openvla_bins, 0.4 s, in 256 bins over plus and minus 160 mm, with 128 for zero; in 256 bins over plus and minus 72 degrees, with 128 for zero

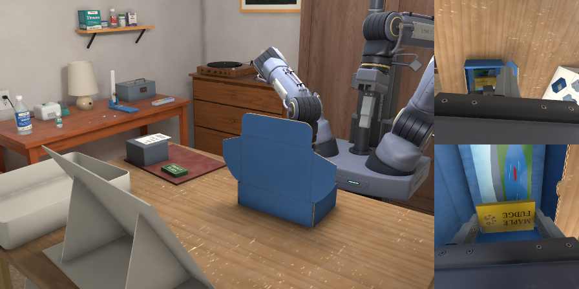R 235 117 1151, 1 94 33, 60 -27 75, 88. L 353 -52 972, -14 98 12, -58 2 -81, 0. Base. Camera 570, -1 -94 -33

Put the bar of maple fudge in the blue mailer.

128 152 137 128 128 128 200 128 128 128 128 128 128 1 128 128 128
